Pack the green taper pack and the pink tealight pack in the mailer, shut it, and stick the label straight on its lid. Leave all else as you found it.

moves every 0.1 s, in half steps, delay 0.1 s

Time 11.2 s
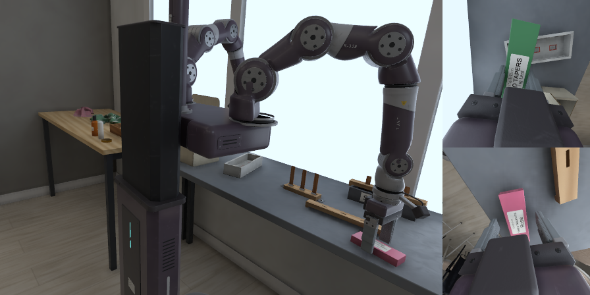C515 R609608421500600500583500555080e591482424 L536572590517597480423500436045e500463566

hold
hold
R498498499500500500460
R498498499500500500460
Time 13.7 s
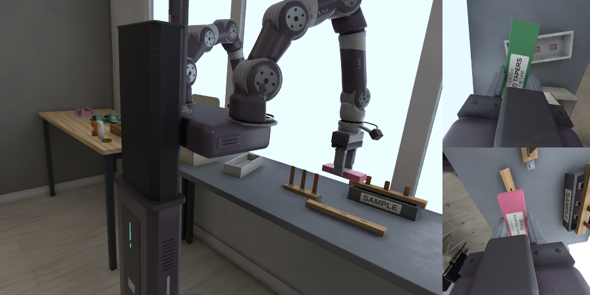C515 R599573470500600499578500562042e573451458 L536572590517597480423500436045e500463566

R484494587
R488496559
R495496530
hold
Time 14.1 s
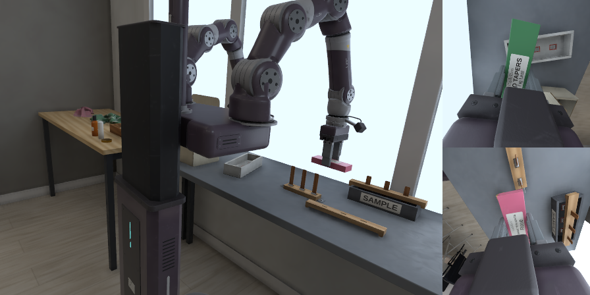C515 R596572487500600499577500564042e569452469 L536572590517597480423500436045e500463566

hold
R498500499
L500498496
L505496477
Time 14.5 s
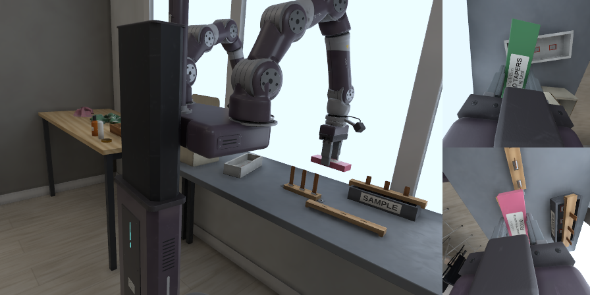C515 R596572487500600500577500564042e569452470 L536572590517597480423500436045e500463566

L511494450
L516494413
L513496384
Re500502500 L492498373e517464444
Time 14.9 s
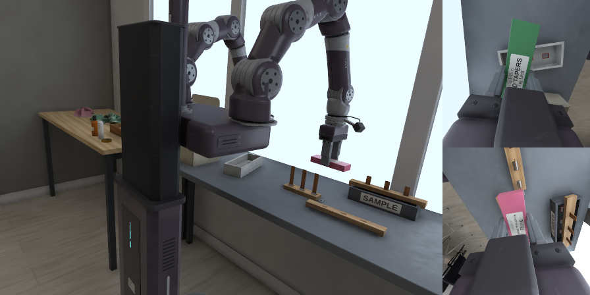C515 R596572487500600500577500564042e569452470 L539572578517597481423501436045e502460561

L461500377
L425502399
L402502427
L411500454
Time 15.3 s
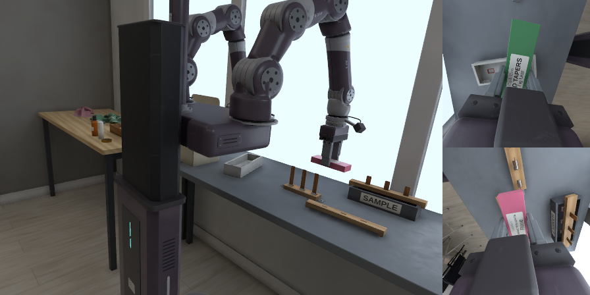C515 R596573487500600500577500564042e569452470 L529572555517597481423501436045e502453550

R498496499501498498500 L434500474
R500498500 L464500486
R500500500500500500500 L486500496499500502500
hold
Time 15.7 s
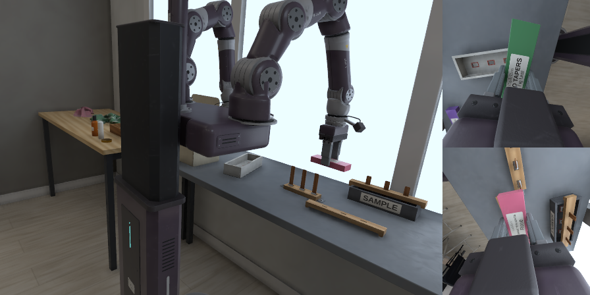C515 R596572487500600500577500564042e569452470 L518573550517597480423501436045e494451547

hold
R497496498
B498504500
B495512501
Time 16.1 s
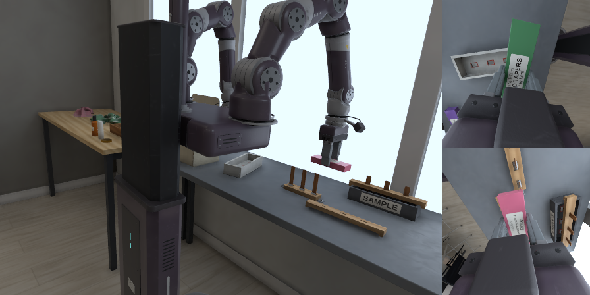C515 R596572487500600500577500564042e569452470 L518573550517597480423500436045e494451547

B491521502
L493498503 B488529503
B485537503
B482545503
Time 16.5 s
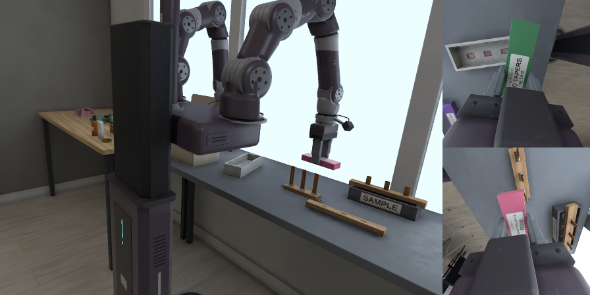C515 R587572492500600500576500565042e561452474 L508573554517597480424500435045e486451551

B479551504
B477556505
B475560505
B473563505
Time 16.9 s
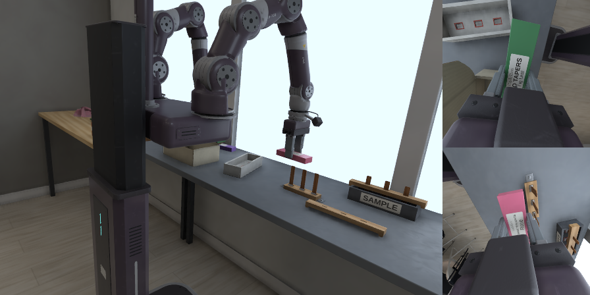C515 R565572505500600500576500565042e541452485 L486573566517597480425500434045e465451562

B472565505
B472567506
B473566506
B473565505
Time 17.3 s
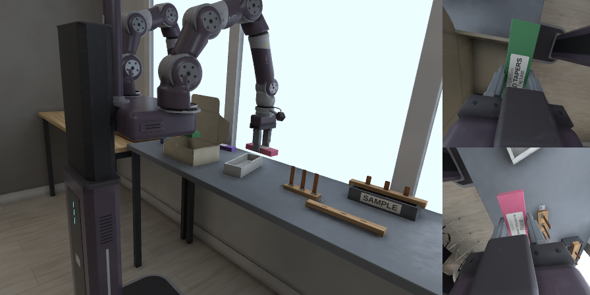C515 R538572520500600500575500567042e515452500 L458573579518597481426500433045e438451575

B474562505
B476559505
B478554505
B480548504
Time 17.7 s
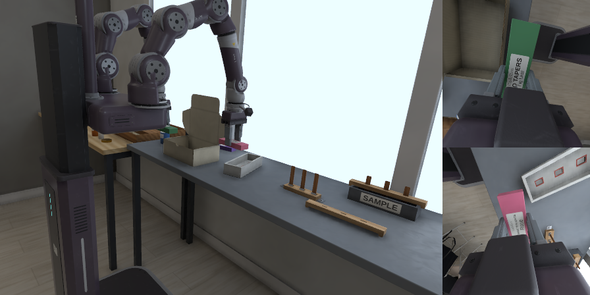C515 R512572534500600500574500568042e489452513 L431573592518596481427500432045e411451587

B483541503
B486534503
B489526502
B493517501
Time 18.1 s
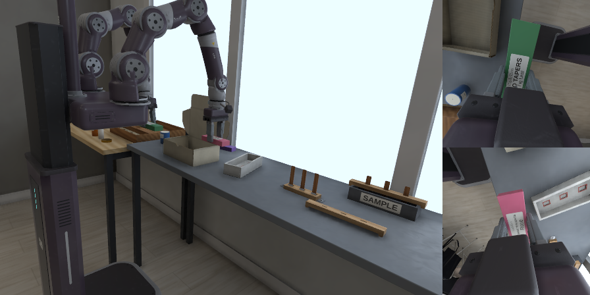C515 R496572542500600500573500569042e472452523 L414573600518596481427500431045e393451595

B496508501
hold
hold
hold
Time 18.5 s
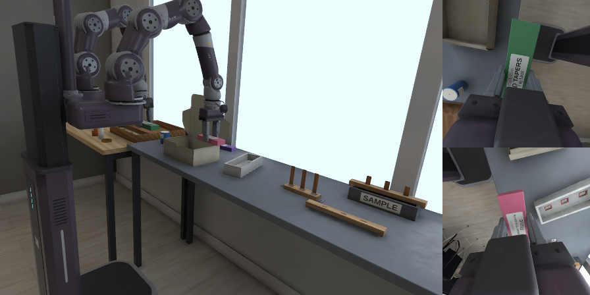C515 R493572544500600500573500569042e467452525 L411573601518596481427500431045e388451597

hold
hold
L518502498
L548506495
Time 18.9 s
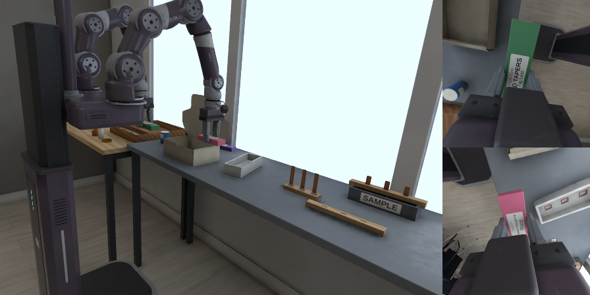C515 R493572543500600500573500569042e467452525 L411573601518596481428500431045e388451597

L585512493
L613516492
L630518491
L634518489
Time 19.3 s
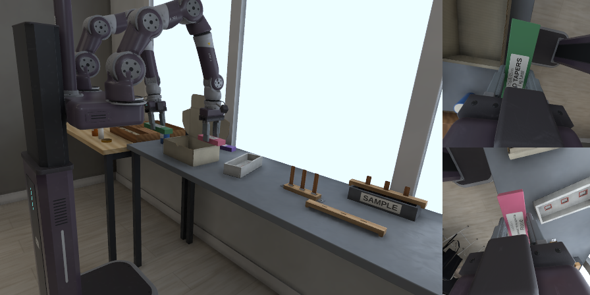C515 R493572544500600500573500569042e467452525 L430576600517597481427499431045e399455596

L631518489
L622516491
L595510493501500498500
L565506495
